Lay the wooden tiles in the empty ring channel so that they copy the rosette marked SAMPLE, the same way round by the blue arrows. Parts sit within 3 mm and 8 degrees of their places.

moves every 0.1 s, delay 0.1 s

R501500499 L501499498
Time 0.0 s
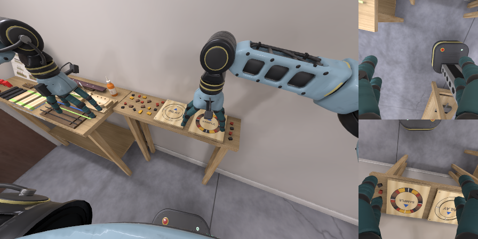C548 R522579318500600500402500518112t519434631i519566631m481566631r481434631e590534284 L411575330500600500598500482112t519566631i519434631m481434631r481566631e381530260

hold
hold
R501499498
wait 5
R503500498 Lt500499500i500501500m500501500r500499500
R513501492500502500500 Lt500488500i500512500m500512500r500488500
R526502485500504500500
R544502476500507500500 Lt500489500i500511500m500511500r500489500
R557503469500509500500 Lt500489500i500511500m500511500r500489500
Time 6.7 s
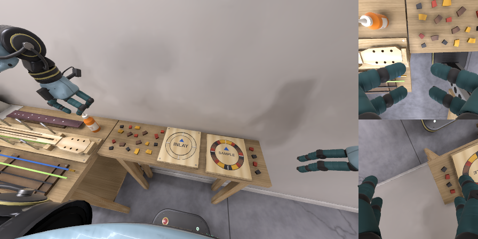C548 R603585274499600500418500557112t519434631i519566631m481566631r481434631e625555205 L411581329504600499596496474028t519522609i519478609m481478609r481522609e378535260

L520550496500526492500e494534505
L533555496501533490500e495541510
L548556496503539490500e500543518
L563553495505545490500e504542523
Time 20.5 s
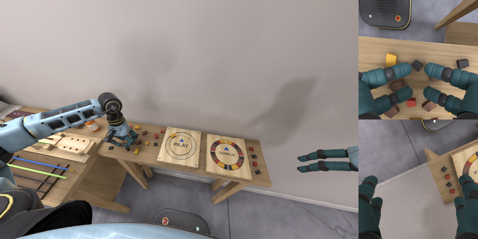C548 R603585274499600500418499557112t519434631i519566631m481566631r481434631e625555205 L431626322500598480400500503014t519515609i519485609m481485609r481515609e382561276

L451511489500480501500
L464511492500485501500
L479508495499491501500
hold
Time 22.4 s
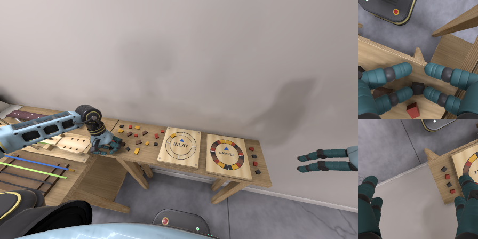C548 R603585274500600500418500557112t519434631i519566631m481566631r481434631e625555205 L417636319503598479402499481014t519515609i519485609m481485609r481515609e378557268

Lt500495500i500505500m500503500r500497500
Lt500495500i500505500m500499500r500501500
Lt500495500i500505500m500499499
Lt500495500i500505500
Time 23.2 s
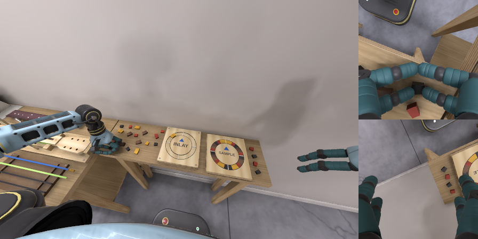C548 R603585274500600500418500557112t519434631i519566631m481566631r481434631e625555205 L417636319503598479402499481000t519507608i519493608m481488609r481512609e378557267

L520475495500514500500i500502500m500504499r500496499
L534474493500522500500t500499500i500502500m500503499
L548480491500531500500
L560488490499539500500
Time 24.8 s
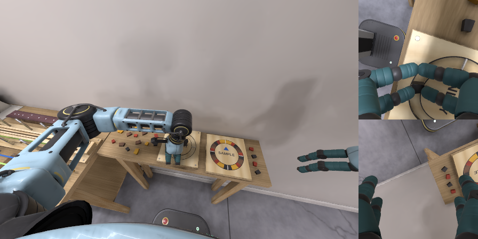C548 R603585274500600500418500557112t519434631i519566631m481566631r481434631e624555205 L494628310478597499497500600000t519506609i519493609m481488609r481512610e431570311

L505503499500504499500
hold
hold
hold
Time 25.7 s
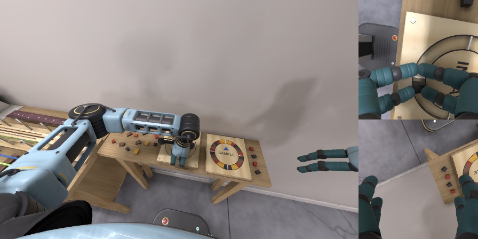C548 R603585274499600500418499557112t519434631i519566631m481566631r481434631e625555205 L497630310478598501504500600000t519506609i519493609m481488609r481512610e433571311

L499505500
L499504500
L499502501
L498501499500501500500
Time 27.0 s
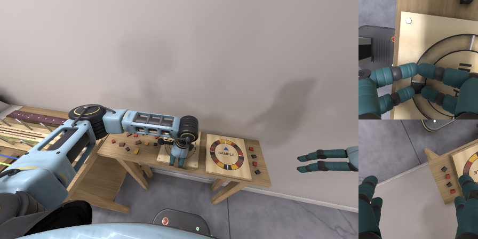C548 R603585274499600500418499557112t519434631i519566631m481566631r481434631e625555205 L496632310478598501508500600000t519506609i519493609m481488610r481512610e432571311

L498496499t500507500i500493500m500498499r500502499
L498492500500501500500t500508500i500492500r500503499
L494486504500503501500i500494500m500497500r500503500
L487481509500507502500
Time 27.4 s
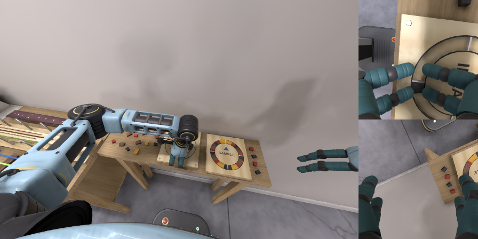C548 R603585274499600500418499557112t519434631i519566631m481566631r481434631e625555205 L496630311478598502509500600012t519514609i519486609m481486609r481514609e432570311

L475484518501514503500
L463490527501521505500
L451496536502528507500
L443498542503533508500
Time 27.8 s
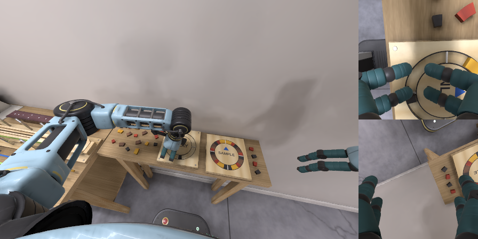C548 R603585274499600500418499557112t519434631i519566631m481566631r481434631e625555205 L485626320474596508531500595014t519515609i519485609m481485609r481515609e423565310

L438498545504535508500
L437497546505537508500
L437497547507537508500
L437497546508537507500
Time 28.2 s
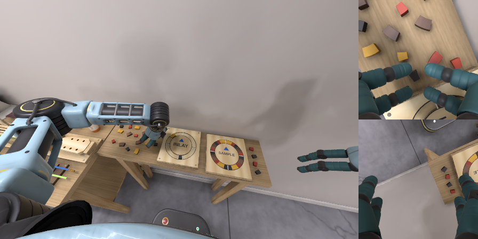C548 R603585274499600500418499557112t519434631i519566631m481566631r481434631e625555204 L464625336473593525568500573014t519515609i519485609m481485609r481515609e406560303

L438498545508537506500
L438498544508537505500
L441501542509536504500
L445505538509533503500
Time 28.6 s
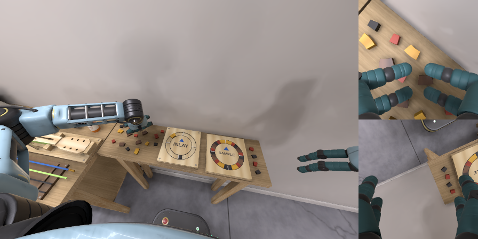C548 R603585274499600500418499557112t519434631i519566631m481566631r481434631e625555205 L444625352483589542593500537014t519515609i519485609m481485609r481515609e390557290

L455509531508527502500
L466510523506520501500
L480508513504512501500
hold
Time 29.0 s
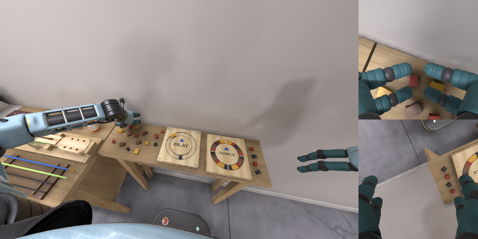C548 R603585274500600500418499557112t519434631i519566631m481566631r481434631e625555205 L431628362493585552599501512014t519515609i519485609m481485609r481515609e385557281

L497501501502502500500
hold
hold
hold
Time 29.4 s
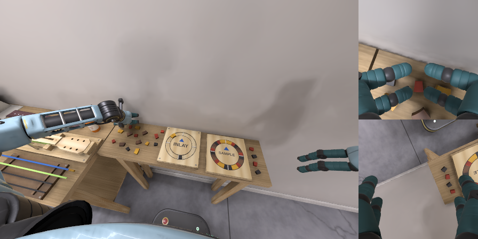C548 R603585274500600500418500557112t519434631i519566631m481566631r481434631e625555205 L430628362494585553600501510014t519515609i519485609m481485609r481515609e384557280

hold
hold
L501500500
hold
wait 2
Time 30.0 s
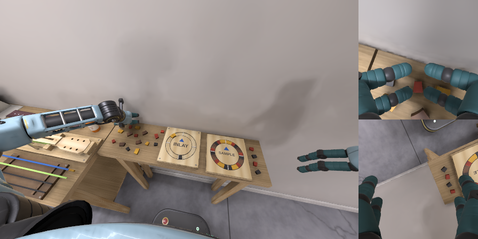C548 R603585274500600500418500557112t519434631i519566631m481566631r481434631e625555205 L431628363494585553600501510014t519515609i519485609m481485609r481515609e384557280

L500507498500501500500i500501500m500501500r500499500
L500514498
L500517499e503502505
L500513499500501500500e503500505
L500507499
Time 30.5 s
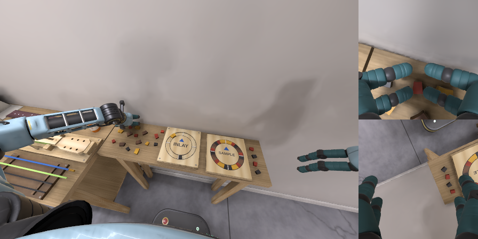C548 R603585274500600500418500557112t519434631i519566631m481566631r481434631e625555205 L431633363495585553600501509013t519515609i519486609m481486609r481514609e385558282

hold
hold
L500500499
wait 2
Lt500495500i500505500m500505500r500495500
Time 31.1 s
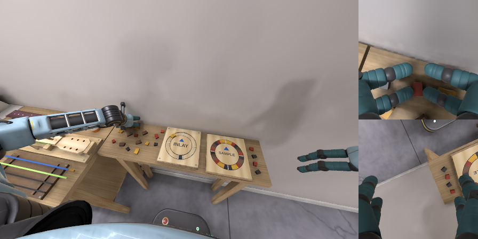C548 R603585274500600500418500557112t519434631i519566631m481566631r481434631e625555205 L431634362495585553600501508013t519515609i519486609m481486609r481514609e385558282

hold
Li500505500m500505500r500495500
Lt500495500i500505500m500499500r500501500
Li500505501m500499500r500501500
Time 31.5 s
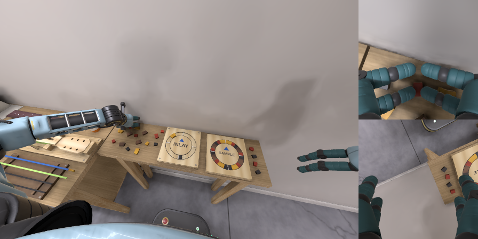C548 R603585274500600500418500557112t519434631i519566631m481566631r481434631e625555205 L431634363495585553600501508003t519510609i519490609m481489609r481511610e385558282

Lt500495500i500505500
L499499499t500501500i500501499m500502499r500498499
L499497499t500500499i500501498m500503498r500496498
L503490498500498500500
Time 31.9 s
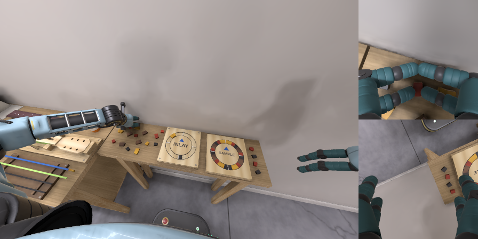C548 R603585274500600500418500557112t519434631i519566631m481566631r481434631e625555205 L431634362495585553600501508000t519507609i519493610m481489609r481511609e385558282

L508481495500496500500t500498499i500503498m500505498r500495498
L518475491500491500500t500497498i500504497m500507497r500494497
L530475486500485500500t500498499i500503498m500505498r500495498
L544481482500478500500t500499500i500501499m500504498r500496498
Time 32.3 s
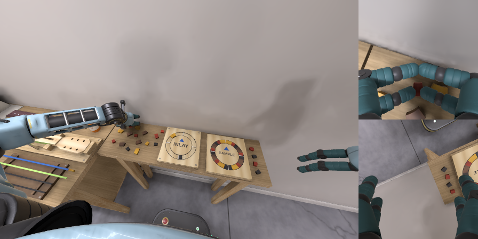C548 R603585274500600500418500557112t519434631i519566631m481566631r481434631e625555205 L435628361492585552599500515000t519507608i519494608m481489610r481511610e386557284

L555489478500472500500
L563495475500468500500i500502499e553506554
L566499473500467501500e563508554
L567499472500466501500
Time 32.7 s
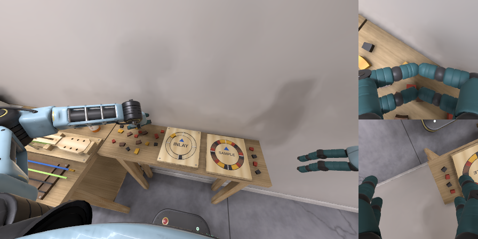C548 R603585274500600500418500557112t519434631i519566631m481566631r481434631e625555205 L453624353476585547589500546000t519507609i519494609m481492608r481507608e401559300

L568500471500466501500
L568499470500466500500e583509533
L568500469500467500500e585496525
L568500469500467500500e586486516
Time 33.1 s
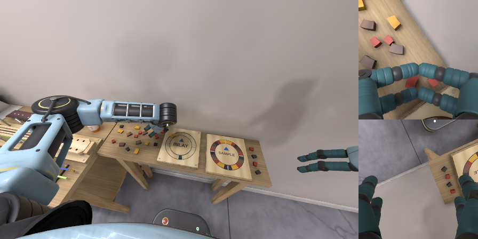C548 R603585274500600500418500557112t519434631i519566631m481566631r481434631e625555204 L476624343459585533563501578000t519507609i519494609m481493608r481507608e429561312

L568499470500467500500e589480507
L566499471501468500500e585480497
L563500472501469500500e580484488
L554503475501473499500e567493484
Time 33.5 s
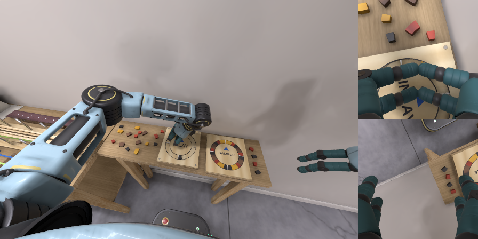C548 R603585274500600500418500557112t519434631i519566631m481566631r481434631e625554204 L499625332448584515528501596000t519507609i519494609m481493608r481507608e458555313

Re500500501 L543507480500479498500e551502483
L528508486500487498500e532507487
L514505493500493499500e518508492
Li500502499e506504496
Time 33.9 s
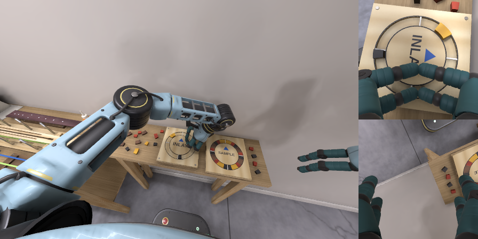C548 R602585274500600500418500557112t519434631i519566631m481566631r481434631e624555205 L513627326446584502504500600000t519507609i519494609m481493608r481507608e472556308

L500501499
hold
hold
L499496499i500501499
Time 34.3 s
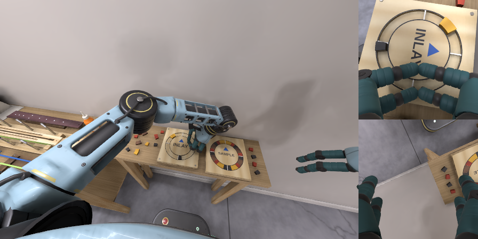C548 R602586274499600500418500557112t519434631i519566631m481566631r481434631e624555204 L514628326446584501503500600000t519507609i519494609m481493608r481507608e473558307

L498494500t500503500i500497500m500497501r500503501
L498494500t500510500i500489500m500491501r500510501
Lt500514500i500485500m500486501r500514501
Lt500512500
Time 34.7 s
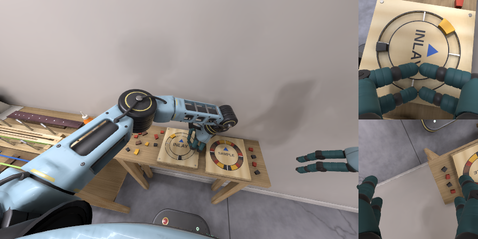C548 R602586274499600500418499557112t519434631i519566631m481566631r481434631e624555204 L514627326446584502503500600008t519513609i519488609m481488609r481512609e472557308

hold
hold
Lr500502500
hold
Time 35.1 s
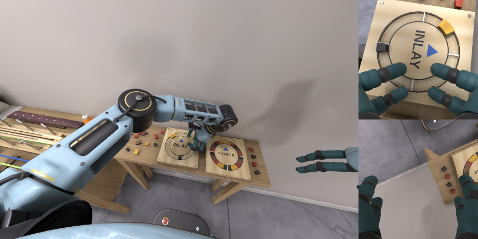C548 R602586274499600500418499557112t519434631i519566631m481566631r481434631e624555204 L514627326446584502503500600028t519522609i519478609m481478609r481522609e472557308

hold
hold
hold
L498499499
hold
hold
L498500499
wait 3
L493496502500508499500t500495500i500505500m500505500r500495500
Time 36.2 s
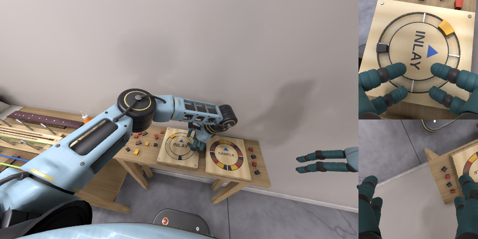C548 R602586274499600500418499557112t519434631i519566631m481566631r481434631e624555204 L513627326446584502503500600028t519522609i519478609m481478609r481522609e472557308

L486494505500517499500
L476495510500529499500t500495500i500505500m500505500r500495500
L469498513500538499500t500499499i500501499m500501499r500498499
L464500514499544500500t500498499i500504498m500504498r500496498
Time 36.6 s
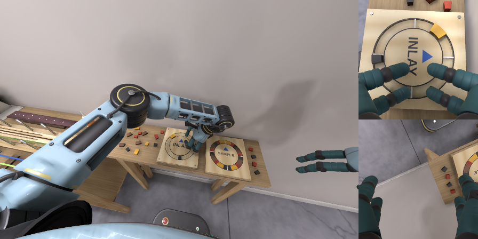C548 R602586274499600500418499557112t519434631i519566631m481566631r481434631e624555204 L508626329449585514526500597018t519517609i519483609m481483609r481518609e463552311

L462500514499548500500t500499500i500502499m500502499r500498499
L461499513499550500500t500497499i500505498m500505498r500496498
L460497512499550499500t500496498i500506497m500506497r500494497
L459497511499550500500t500500501i500499501m500499501r500500501
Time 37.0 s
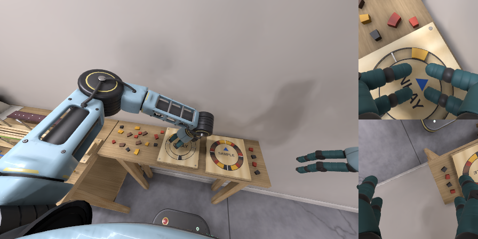C548 R602586274499600500418499557112t519434631i519566631m481566631r481434631e624555204 L496626335466585539575500566013t519515608i519486607m481486607r481514607e443544314

L459497509498550500500m500497502r500502502
L460497507498548500500e424491479
L463497506498545500500e421505472
L469497505499536500500i500499501e429515470
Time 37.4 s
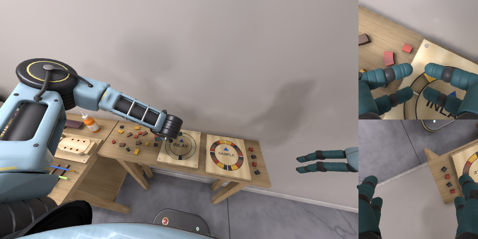C548 R603586274499600500418499557112t519434631i519566631m481566631r481434631e625555204 L483624339493586550599501513014t519515609i519485608m481485608r481515609e417539308

L476498504500527500500e446517473
L485499502501516500500e468512482
hold
L498500499500502500500
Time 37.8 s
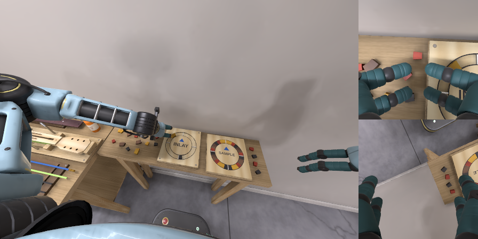C548 R603585274499600500418499557112t519434631i519566631m481566631r481434631e625555205 L476623340509586549598500482015t519515609i519484609m481485609r481515609e403543301

hold
hold
hold
Lt500498502i500501503m500500503r500500503
Lt500487510i500502513m500501514r500499514
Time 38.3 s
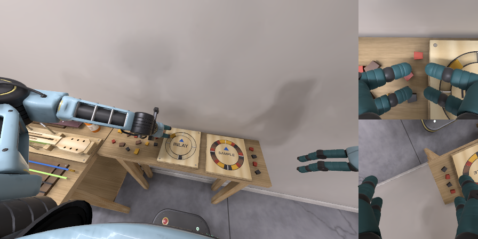C548 R603585274499600500418499557112t519434631i519566631m481566631r481434631e625555205 L476624340509587549598500481015t519515609i519484609m481484609r481515609e403544301

Lt500473514i500504525m500504525r500496525
Lt500462509i500505526m500505526r500495526
Lt500460498m500505518
L499499499
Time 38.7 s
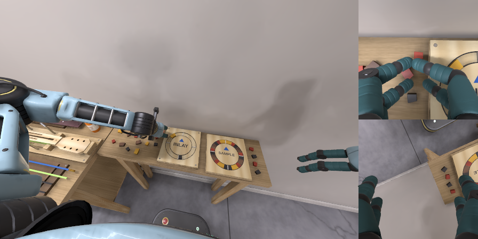C548 R603585274499600500418499557112t519434631i519566631m481566631r481434631e625555205 L476624340509587549598500481000t519490628i519481637m481486635r481513635e403544301

Lt500479488i500510501m500503502r500497502
Lt499486489i500508500r500498500
Lt497495495i500518494m500506494r500493494
Lt490507500i500522483m500501484r500499485
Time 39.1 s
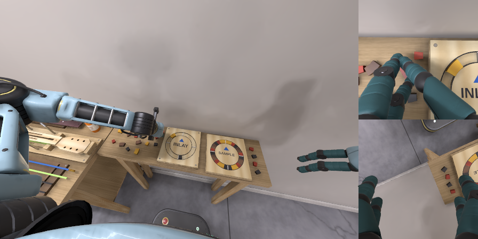C548 R603585274499600500418499557112t519434631i519566631m481566631r481434631e625555205 L476623340509587549598500481000t518480628i519469641m481490639r481510639e403544301

Lt485520504i500517471m500497471r500503472
Lt487518502i500512469m500495474r500505474
Lt492512501i500505479r500505482
Lt496506500i500499490m500497492
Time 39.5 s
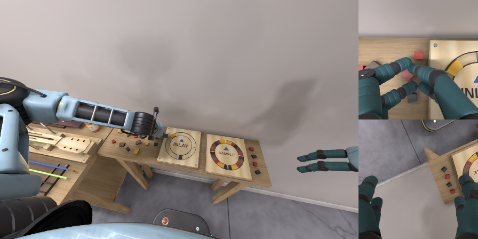C548 R603585274499600500418499557112t519434631i519566631m481566631r481434631e625555205 L476623340509587549598500481000t504498631i519486615m481490614r481510614e403544301

Lt498502500i500498497m500496497r500504497
Li500500497m500498497r500502497
L500500504500504500500t499500500i500501496m500500496r500500496
L502501511500510500500i500502496
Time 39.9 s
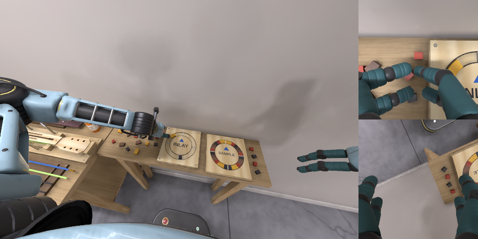C548 R603585274499600500418499557112t519434631i519566631m481566631r481434631e625555205 L476623340509587549598500481000t502501632i519485609m481486608r481513608e403544301

L504503518500515500500t499498500e496507498
L505505522500519500500t499499500e495509498
L505508523500520500500i500501499
L504512521500519499500
